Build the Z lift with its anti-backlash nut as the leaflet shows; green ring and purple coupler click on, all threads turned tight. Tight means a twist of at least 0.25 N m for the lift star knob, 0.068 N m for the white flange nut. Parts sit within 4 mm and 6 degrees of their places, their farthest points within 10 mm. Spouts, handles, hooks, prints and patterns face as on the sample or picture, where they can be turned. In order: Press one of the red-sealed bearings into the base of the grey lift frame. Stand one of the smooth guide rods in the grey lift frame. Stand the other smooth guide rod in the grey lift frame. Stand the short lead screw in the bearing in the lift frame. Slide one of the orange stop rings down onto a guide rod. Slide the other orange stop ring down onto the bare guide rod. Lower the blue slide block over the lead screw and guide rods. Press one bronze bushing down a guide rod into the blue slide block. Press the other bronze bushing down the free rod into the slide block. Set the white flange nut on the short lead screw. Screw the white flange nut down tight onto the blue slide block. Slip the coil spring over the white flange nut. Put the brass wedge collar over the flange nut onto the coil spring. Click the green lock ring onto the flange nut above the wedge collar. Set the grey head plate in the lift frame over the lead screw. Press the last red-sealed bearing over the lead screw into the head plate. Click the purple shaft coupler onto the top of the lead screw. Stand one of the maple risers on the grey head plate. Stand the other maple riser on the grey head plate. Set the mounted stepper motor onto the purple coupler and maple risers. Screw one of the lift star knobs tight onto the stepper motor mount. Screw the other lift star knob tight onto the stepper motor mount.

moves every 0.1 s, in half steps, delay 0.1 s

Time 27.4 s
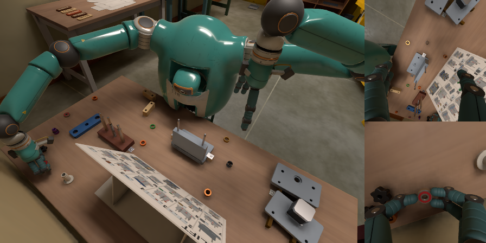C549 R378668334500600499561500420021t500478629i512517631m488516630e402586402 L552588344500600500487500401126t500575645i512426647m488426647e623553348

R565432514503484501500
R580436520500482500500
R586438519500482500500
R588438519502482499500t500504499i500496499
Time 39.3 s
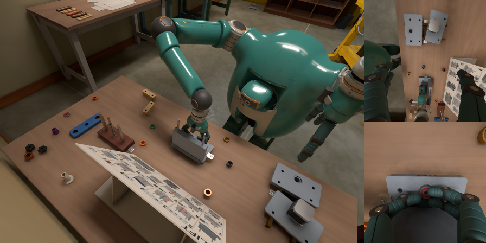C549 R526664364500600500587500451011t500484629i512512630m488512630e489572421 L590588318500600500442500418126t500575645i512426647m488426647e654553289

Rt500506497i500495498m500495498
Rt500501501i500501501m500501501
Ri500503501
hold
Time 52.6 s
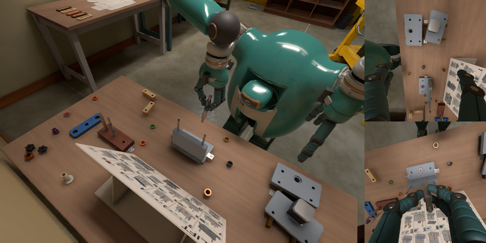C549 R531607356500600500575500434004t500489645i512512647m488510646e498546423 L590588317500600500442500418126t500575645i512426647m488426647e654553289

R524600497500474500500
R515602498500476500500e490542475
R510598501500476500500e492544476
R506580500499480499500e492540482
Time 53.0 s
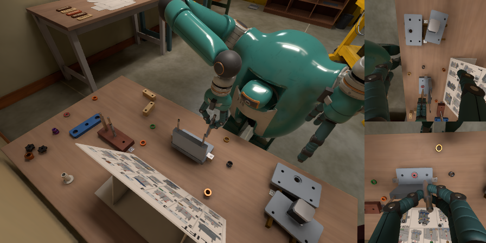C549 R537630356499600500587501450004t500489645i512512647m488510646e497555416 L590588318500600500442499418126t500575645i512426647m488426647e654553289

R501558499499486499500
R500530500500492500500
hold
R500500500
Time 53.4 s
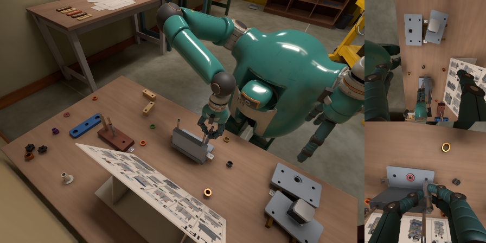C549 R537640356500600500591500459004t500489645i512512647m488510646e496560414 L590588318500600500442500419126t500575645i512426647m488426647e654553289

hold
hold
hold
R500502500500500497500
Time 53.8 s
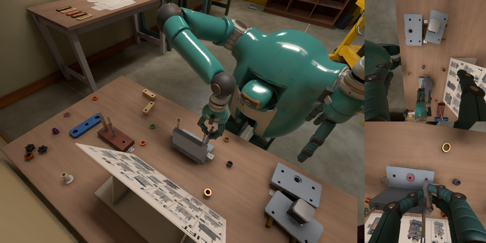C549 R537641356500600500591500459004t500489645i512512647m488510646e496560414 L590588318500600500442500418126t500575645i512426647m488426647e654553289

R500508500500500494500
R500510500498500493500
R500508500498500493500
R500506500
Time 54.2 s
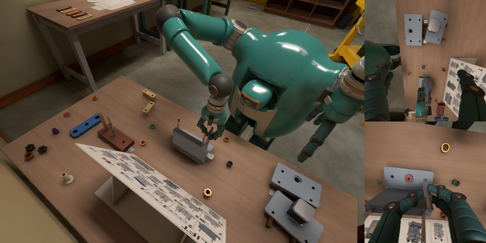C549 R537642356504600499591496458004t500489645i512512647m488510646e494562416 L590588318500600500442500418126t500575645i512426647m488426647e654553289

hold
hold
hold
R501500499
R501502499t500506498i500492497m500495498
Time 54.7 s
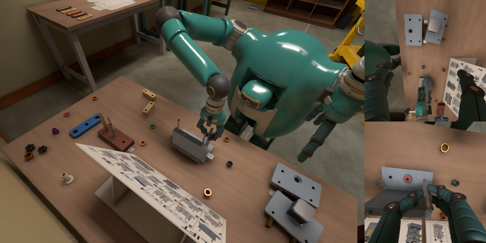C549 R537643356505600499591495459004t500489645i512512647m488510646e494563416 L590588318500600500442500418126t500575645i512426647m488426647e654553289

R501504499
R500506500
R500508500
R500510500
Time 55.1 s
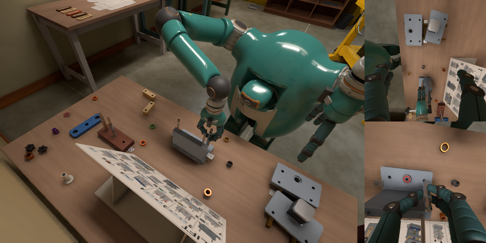C549 R538644355505600499591495458004t500489646i512511647m488509646e494563415 L590588317500600500442500418126t500575645i512426647m488426647e654553289

R500512500502500504500
R499514501503500508500
R499520501503500511500
R497524500503500511500
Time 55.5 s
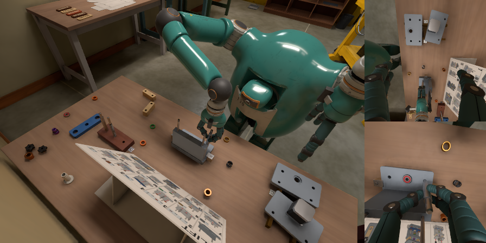C549 R538646355501600500591499459003t500489645i512510646m488509646e496563413 L590588318500600500442500418126t500575645i512426647m488426647e654553289

R499524501
R497524503i500494498m500498500
R497520503
hold
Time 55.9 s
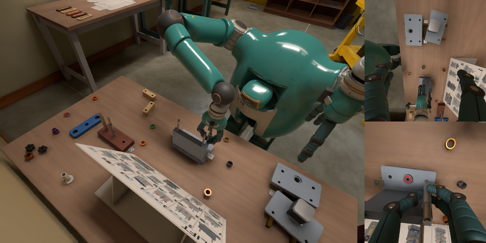C549 R537649355497600501591503459003t500489645i512510646m488508646e496564411 L590589318500600500442500418126t500575645i512426647m488426647e654553289

hold
R501524501
R501536501
R499530501500500497500
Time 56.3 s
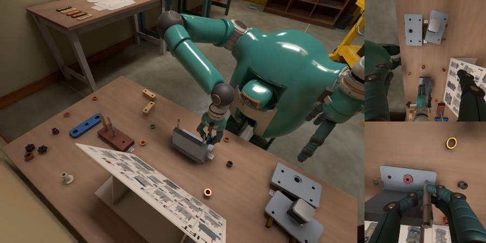C549 R538651355497600501591503459003t500489645i512510646m488509646e496566410 L590588318500600500442500419126t500575645i512426647m488426647e654553289

R499516501
hold
hold
R500510503503500505500
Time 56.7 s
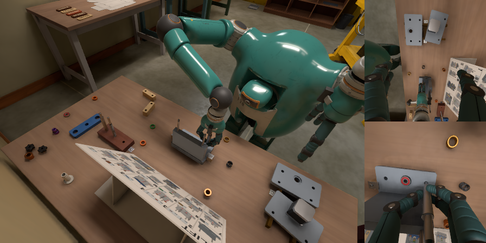C549 R538653355498600500591502459003t500489645i512510646m488509646e496567410 L590588318500600500442499418126t500575645i512426647m488426647e654553289

R500510503503500508500
R499508501503500505500
hold
hold
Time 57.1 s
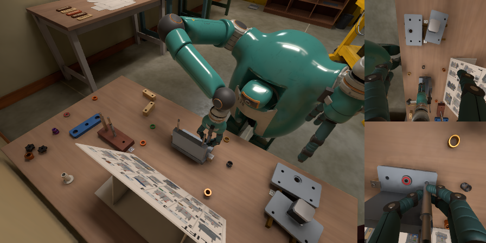C549 R538653355495600502591506459003t500489646i512510646m488509646e497566409 L590588318500600500442500418126t500575645i512426647m488426647e654553289

R499514501t500507497i500496499m500497499
R499520501
R497526503
R497528503
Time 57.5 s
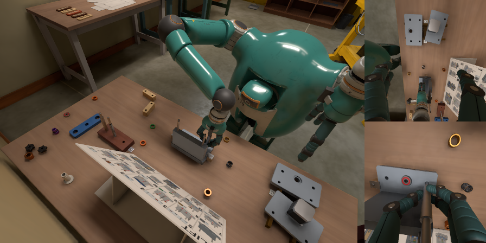C549 R538654355495600502591506459003t500489645i512510646m488509646e497566408 L590588318500600500442499418126t500575645i512426647m488426647e654553289

R497524503
R499522501
R497524503
R497526503
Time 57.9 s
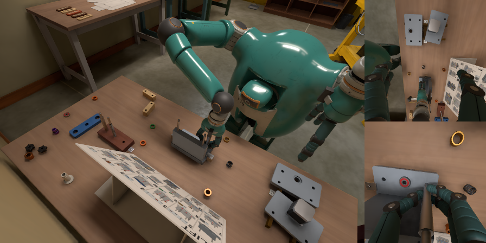C549 R538657355495600502591505459003t500489645i512511646m488508646e497568408 L590588318500600500442499418126t500575645i512426647m488426647e654553289

R497528503
R497530503
R497528503
R497528503
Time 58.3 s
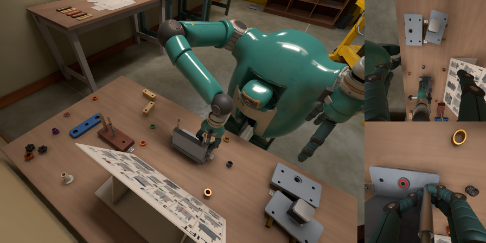C549 R537659355495600501591505459003t500489645i512511646m488508646e497570407 L590588318500600500442499418126t500575645i512426647m488426647e654553289

R497530503
R496530504
R495532506
R495534506
